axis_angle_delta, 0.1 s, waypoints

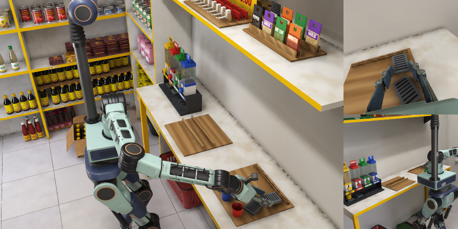R 590 -446 54, 76 9 -64, 12 -99 0, 55. Base. Camera -9 -1430 1226, 17 81 -56, 97 -23 -3

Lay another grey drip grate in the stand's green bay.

position: 0.0 0.0 1.1; rotation: 0.41 0.85 -0.33 1.0; gripper: 4.8
base: 0.0 0.0 0.0
